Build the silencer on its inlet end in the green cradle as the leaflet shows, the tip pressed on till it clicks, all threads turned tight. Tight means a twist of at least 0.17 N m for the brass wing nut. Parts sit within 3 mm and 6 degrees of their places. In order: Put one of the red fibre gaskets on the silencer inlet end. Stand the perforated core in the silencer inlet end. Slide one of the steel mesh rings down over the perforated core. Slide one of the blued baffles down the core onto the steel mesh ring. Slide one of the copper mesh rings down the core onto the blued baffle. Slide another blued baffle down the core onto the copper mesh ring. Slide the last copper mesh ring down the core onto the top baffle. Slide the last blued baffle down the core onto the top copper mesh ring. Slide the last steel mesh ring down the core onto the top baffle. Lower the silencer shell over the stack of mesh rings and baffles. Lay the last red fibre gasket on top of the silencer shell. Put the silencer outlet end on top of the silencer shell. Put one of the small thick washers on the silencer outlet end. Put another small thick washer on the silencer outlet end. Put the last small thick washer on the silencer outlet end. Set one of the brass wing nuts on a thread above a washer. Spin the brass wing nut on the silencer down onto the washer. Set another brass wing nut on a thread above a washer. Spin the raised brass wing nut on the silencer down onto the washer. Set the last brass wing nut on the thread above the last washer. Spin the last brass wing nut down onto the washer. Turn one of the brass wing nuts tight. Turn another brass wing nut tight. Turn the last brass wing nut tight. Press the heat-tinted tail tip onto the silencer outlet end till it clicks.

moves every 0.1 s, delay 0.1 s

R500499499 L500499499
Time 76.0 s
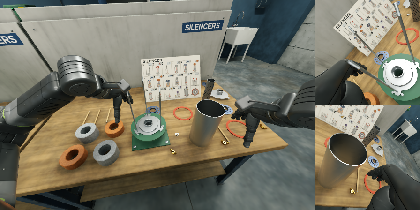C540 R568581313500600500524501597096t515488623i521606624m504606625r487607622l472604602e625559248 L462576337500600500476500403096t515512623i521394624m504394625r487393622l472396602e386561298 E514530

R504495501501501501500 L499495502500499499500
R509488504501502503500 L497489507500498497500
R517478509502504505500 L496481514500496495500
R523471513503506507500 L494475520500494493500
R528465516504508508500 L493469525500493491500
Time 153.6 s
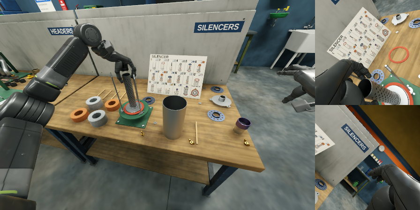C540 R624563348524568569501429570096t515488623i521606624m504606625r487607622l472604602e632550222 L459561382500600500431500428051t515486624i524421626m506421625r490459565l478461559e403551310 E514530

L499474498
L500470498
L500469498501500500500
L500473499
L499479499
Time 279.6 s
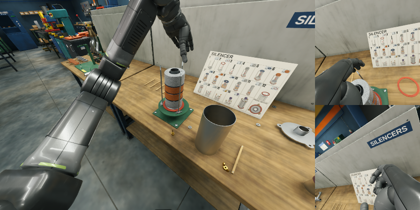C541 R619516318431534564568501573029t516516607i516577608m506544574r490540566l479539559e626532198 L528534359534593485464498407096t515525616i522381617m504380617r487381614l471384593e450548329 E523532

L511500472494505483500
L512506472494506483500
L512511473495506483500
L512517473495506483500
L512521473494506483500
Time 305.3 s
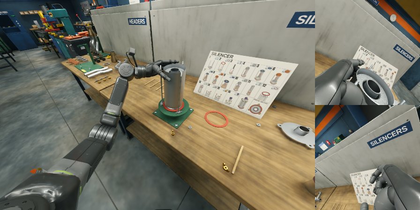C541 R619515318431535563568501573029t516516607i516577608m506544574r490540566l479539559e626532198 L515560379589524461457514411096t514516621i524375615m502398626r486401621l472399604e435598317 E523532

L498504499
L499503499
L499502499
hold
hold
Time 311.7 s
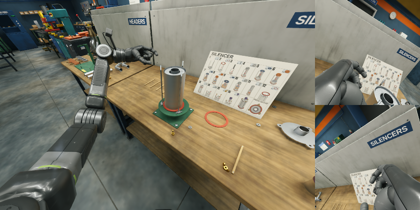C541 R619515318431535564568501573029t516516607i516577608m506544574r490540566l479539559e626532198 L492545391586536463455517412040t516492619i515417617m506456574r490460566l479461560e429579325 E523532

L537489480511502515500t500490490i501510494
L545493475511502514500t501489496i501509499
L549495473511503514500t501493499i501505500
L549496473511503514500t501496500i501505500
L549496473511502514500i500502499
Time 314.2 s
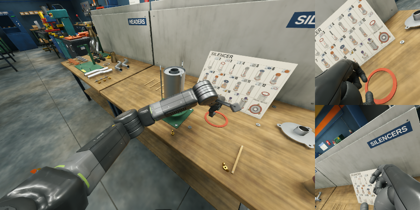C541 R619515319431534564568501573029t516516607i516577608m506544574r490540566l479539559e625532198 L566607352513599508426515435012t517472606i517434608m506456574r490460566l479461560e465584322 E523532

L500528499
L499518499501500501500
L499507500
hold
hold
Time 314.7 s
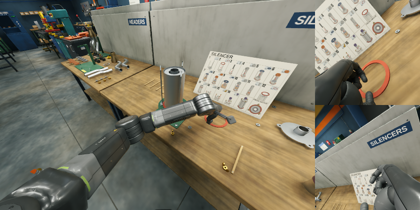C541 R619516319431534564568501573029t516516607i516577608m506544574r490540566l479539559e625532198 L566618352511599509425514435012t517472606i517434608m506456574r490460566l479461560e465589320 E523532

hold
L498505499500501500500
L497512498
L497517499
L498516499
L499514499
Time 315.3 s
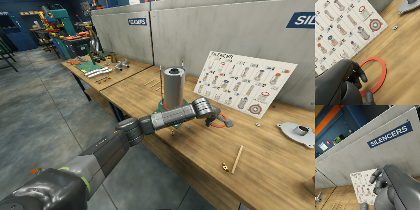C541 R619516319431535564568501573029t516516607i516577608m506544574r490540566l479539559e625532198 L565625351511599509424514436012t517472606i517434608m506456574r490460566l479461560e464592319 E523532

L499510499
L499506500
L499505500
hold
hold
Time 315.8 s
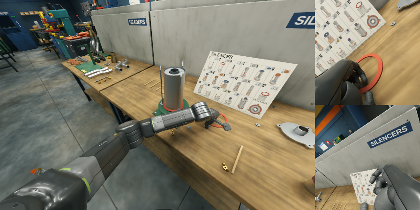C541 R619516319431534564568501573029t516516607i516577608m506544574r490540566l479539559e625532199 L566628352511599509424514436011t517472606i517434608m506456574r490460566l479461560e464594318 E523532

Lt500501501
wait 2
Lt500496501i500505500
hold
L498501500i501506500
L498500500t501498501i501506500
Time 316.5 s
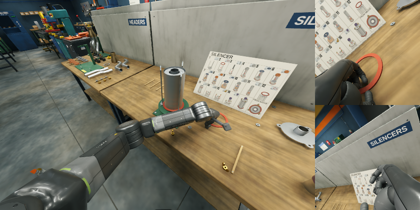C541 R619516319431534564568501573029t516516607i516577608m506544574r490540566l479539559e625532199 L566628352511599509424514436007t517469606i518438608m506456574r490460566l479461560e464594318 E523532

Lt501498500i501506499
Lt500498500i500506499
Lt500497500i500505499
Lt500501501i500501500
L499500499t501498499i501504498m500500499r500500499l500500499
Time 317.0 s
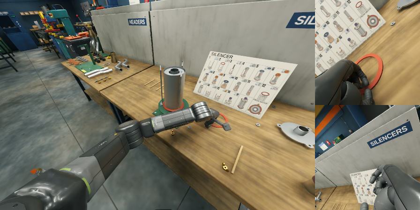C541 R619516319431534564568501573029t516516607i516577608m506544574r490540566l479539559e625532199 L565628351511599509424514436001t518466606i519445608m507456574r490460566l479461560e464594318 E523532

Lt501494496i502507495m500500497r500500497l501500497
Lt501491495i502509494
Lm500500497r500500497l501499497
Lt500490496i501511494m500500497r500500497l501500497
Lm500500497r500500497l500500498
L499501500m500500497r500500497l500500498
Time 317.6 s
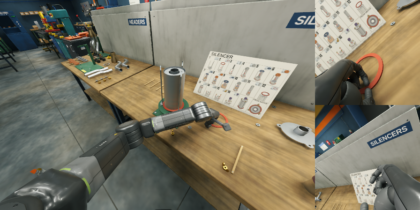C541 R619516319431534564568501573029t516516607i516577608m506544574r490540566l479539559e625532199 L565628351511599509425514436000t518466606i521445608m507456569r491460561l479461555e464594318 E523532

L499501500
Lm500500497r500499497l500499498
hold
L499500499t501490495m500500497l500499498
Li499511493m500499498r499499499
hold
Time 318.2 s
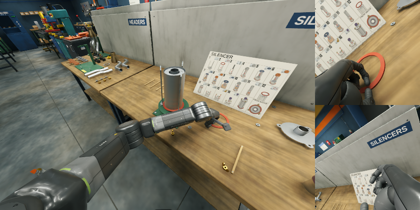C541 R619516319431534564568501573029t516516607i516577608m506544574r490540566l479539559e625532199 L565628351511599509425514436000t518466606i522445609m507456565r491459558l479459552e464594318 E523532

hold
Li498510494m500500499r500499499l501501502
hold
hold
Ll501501501
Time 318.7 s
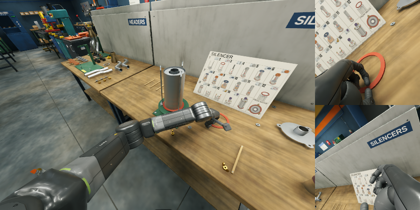C541 R619516319431534564568501573029t516516607i516577608m506544574r490540566l479539559e625532199 L566628351511599509424514436000t518466606i521445609m507455563r490458557l479460553e464594318 E523532

hold
Ll501501501
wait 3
L498496500
L498491500
L499486500
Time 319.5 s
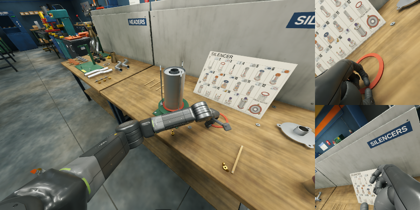C541 R619516319431534564568501573029t516516607i516577608m506544574r490540566l479539559e625532198 L565627351510599509424514436000t518465606i521445609m507455562r490458557l479461554e464594318 E523532

L499485500
L499486500
L499487500
hold
L499496499
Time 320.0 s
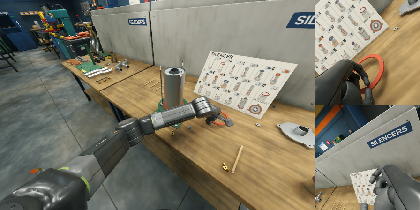C541 R619516319431534564568501573029t516516607i516577608m506544574r490540566l479539559e625532198 L565621351511599509424514436000t518465606i521445609m507455562r490458557l479461554e464591319 E523532

hold
hold
hold
L496489501
L492479502
L487466503
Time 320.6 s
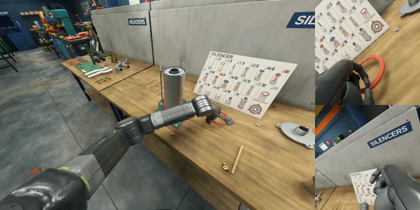C541 R619516319431534564568501573029t516516607i516577608m506544574r490540566l479539559e625532198 L564618352510599509425514436000t518465606i521445609m507455562r490458557l479461554e464591319 E523532

L484459504499499500500
L482450505e491476512
L480447505500499500500
L479446505500499500500
L479445506500499500500
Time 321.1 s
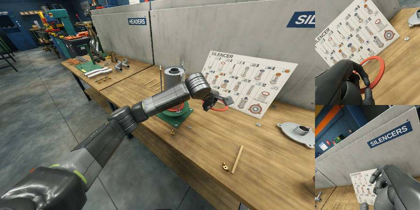C541 R619515318431534564568501573029t516516607i516577608m506544574r490540566l479539559e625531198 L555593354511599509426514435000t518465606i521445609m507455562r490458557l479461554e459578325 E523532

L479444506500499500500
L479445505500499500500
L479446505500499500500
L479446505e496465505
L479447506500499500500e496465503
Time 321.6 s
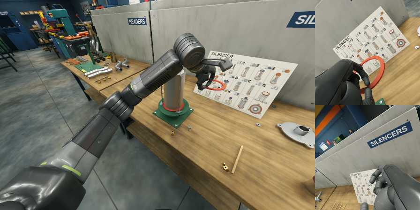C541 R619515318431534564568501573029t516516607i516577608m506544574r490540566l479539559e625531198 L546567357511599509427514433000t518465606i521445609m507455562r490458557l479461554e457567328 E523532

L477446506500498500500
L470453507499498500500
L461462510500498500500
L452479514500497500500
L448495514500497500500
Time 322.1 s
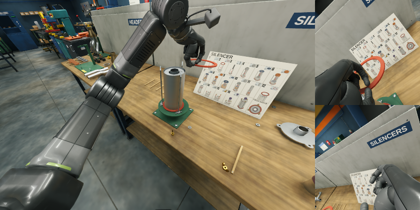C541 R619516319431534564568501573029t516516607i516577608m506544574r490540566l479539559e625532198 L530544362510599510429514431000t518465606i521445609m507455562r490458557l479461554e451552330 E523532

L448505514500497500500
L455508512500497500500
L466507509
L477505506
L487502503
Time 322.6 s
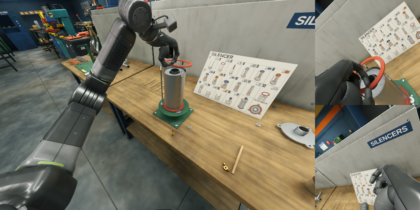C541 R619516319431535564568501573029t516516607i516577608m506544574r490540566l479539559e626532198 L509547368510599510432514428000t518465606i521445609m507455562r490458557l479461554e435557329 E523532

L495501500500499500500
L499499499
hold
hold
L498499499501500499500
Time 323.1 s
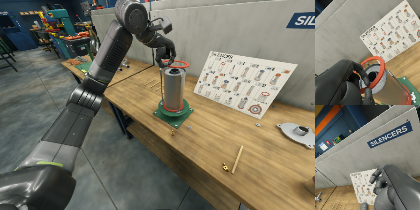C541 R619516319431534564568501573029t516516607i516577608m506544574r490540566l479539559e626532198 L507548369510599510433514427000t518465606i521445609m507455562r490458557l479461554e432558329 E523532

L498500499502500498500
L498500499503500498500
L498500499503500497500
L498500499503500497500
L498500499503500497500
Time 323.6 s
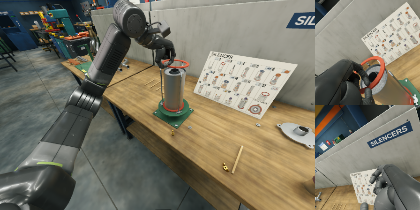C541 R619516319431534564568501573029t516516607i516577608m506544574r490540566l479539559e626532198 L507548369514598514433520428000t518465606i521445609m507455562r490458557l479461554e430560328 E523532

L498499499503500498500
L498500499503500498500
L499501499503500497500
L499503499503500497500
L498505499
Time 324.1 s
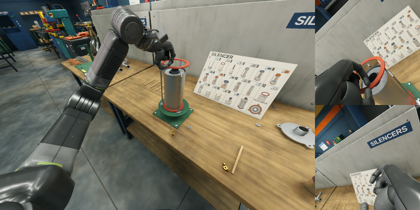C541 R619516319431534564568501573029t516516607i516577608m506544574r490540566l479539559e626532198 L507549369518597519434526429000t518465606i521445610m507455562r490458557l479461554e428562328 E523532

L498508499
L499510500
L499510500
L499509499e494504498
L499508499
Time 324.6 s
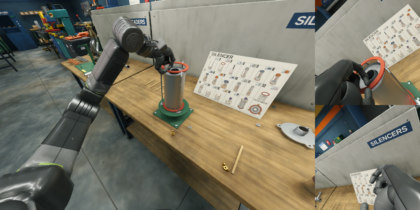C541 R619516319431535564568501573029t516516607i516577608m506544574r490540566l479539559e626532198 L507554369518596520434527430000t518465606i521445610m507455562r490458557l479461554e425566327 E523532

L498508499
L499507499
L499504500
hold
hold
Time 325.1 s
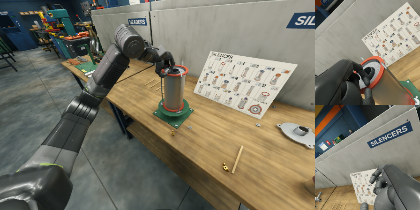C541 R619516319431535564568501573029t516516607i516577608m506544574r490540566l479539559e626532198 L507557369519596520434527430000t518465606i521445609m507455562r490458557l479461554e424568326 E523532

hold
Lt501495498i500505497
Lt500501500i500501500
Li500499500
Lt500502500i500498500
Lt500503500i500497500
Lt500505500i499492499m500501505r500502503l500500503
Lt500503501i498494499m500501506r500502506
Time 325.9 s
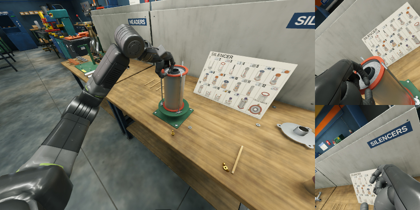C541 R619516319431535564568501573029t516516607i516577608m506544574r490540566l479539559e626532198 L507557369518596520434527430004t518468606i520442609m507455563r490458557l479461554e424568326 E523532

Lt499500501i498496499m500500506
Lt500499500m500500506l500500502
Lt500499500m500500505r500500502l500500502
Lm500500504r500500502
Lr500500502l500500501
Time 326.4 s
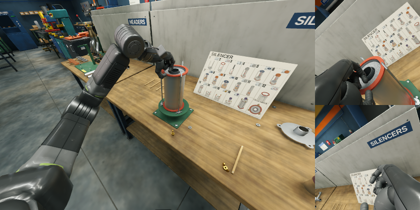C541 R619516319431535564568501573029t516516607i516577608m506544574r490540566l479539559e626532198 L507557369518596520434527430007t518469606i518437608m507456573r490460563l479461558e424568326 E523532

Lr500500502l500499501
Lr500500502
hold
E498500
E482500
E453499
E423498
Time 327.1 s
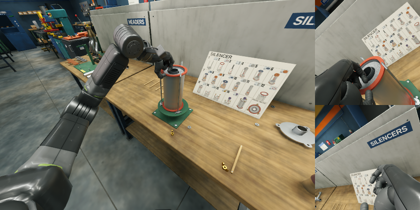C541 R616516323429535561565501576029t516516607i516577608m506544574r490540566l479539559e627532203 L501557369518596521437527427007t518469607i518437608m507456574r490460566l478461559e420568323 E520532

E406498
E411498
E437499
hold
hold
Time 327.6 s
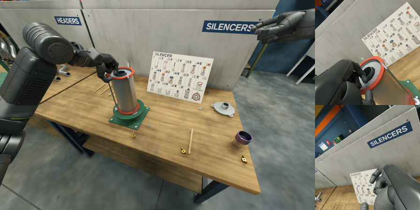C541 R572516361411534529531501595029t516516607i516577608m506544574r490540566l479539559e628532254 L448557360508596526470527409007t518469607i518437608m507456574r490460566l478461559e391568286 E498531

hold
hold
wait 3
Rt501499502i500502504m500500502
Rt503493511i501510513m499503518
Rt501484516i503520516m498520540
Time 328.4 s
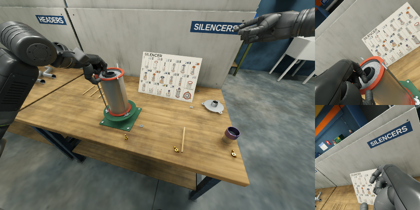C541 R566516364409535525527501596033t517514611i516582614m506543580r490540566l479539559e627532260 L442557357507596526474527407007t518469607i518437608m507456574r490460566l478461559e388568281 E495531

Rt497476513i505522511m500544546
Rt500480505i506515503m501553530
Rt499488500i505506500m502540510
Rt499495499i503502500m501522500
hold
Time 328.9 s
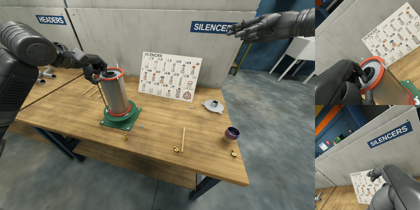C541 R566516364409535525527501596096t516488623i523604625m506602626r490540566l479539559e627532260 L442557357507596526474527407007t518469607i518437608m507456574r490460566l478461559e388568281 E495531

Rt499502500i501499500m500499499
R501504501500499498500t500507502i500493501m500491500 L499492498
R504512503500498494500t500512501i500489500m500488500 L499482498
R508523507500497490500t500515501m500488500 L498470499500499499500
R510530510499497488500i500496498m500488500 L496463499500499496500
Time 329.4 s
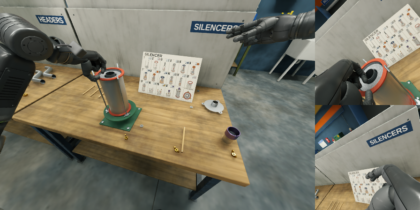C541 R567520365411540523525499597081t515498625i523593627m506594625r490540566l479539559e627532261 L442553357507596526474527407007t518469607i518437608m507456574r490460566l478461559e389566282 E495531

R512538513499496485500t500510500i500494499m500490500 L491468498499497491500
R513542514499495483500t500504500i500496500m500495500 L485480497499495486500
R514544514499495482500t500504500i500495500m500497500e494501512 L480491496498494483500
R513543514499495481500t500503500i500495500 L479494496498494482500
R514543514499495481500t500503500i500498500m500497500 L480494496498493481500
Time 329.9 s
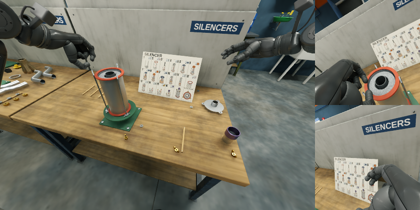C541 R576544373427566514515495599059t515509625i523585625m506583625r490540566l479539559e624534267 L436541356529592525489529405007t518469607i518437608m507456574r490460566l478461559e387563281 E495531

R514544514499495482500t500499500i500499500m500499500 L482494496498493482500
R514546514500495482500t500504500i500497500m500498500 L482495495498493482500
R514546515500495482500t501514499i500492500m500494499r500500498l500501498e490504517 L482496495498494482500
R514545515499495481500t500500499i500499500m500501500r500500501l500500501e488502517 L481498496498494482500
R514545515499495481500t500496500r500500501l500500501e487503518 L481498496498494481500
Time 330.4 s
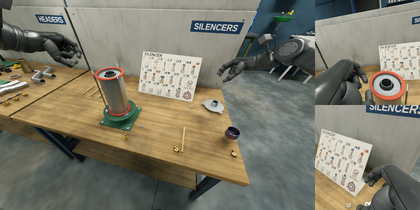C541 R584569381451587507503494600045t516518624i523579625m506578625r490540565l479539558e619536276 L427538355554580526510525404007t518469607i518437608m507456574r490460566l478461559e383569275 E495531

R513545514499495481500t499493500e487506519 L481497495498493481500
R513546514499495482500e485508519 L482498495498493482500
R514546515500495482500 L482498496498494482500
R514545515500495482500 L482498496498494482500
R512543513500496483500 L482498495498494482500e493511486
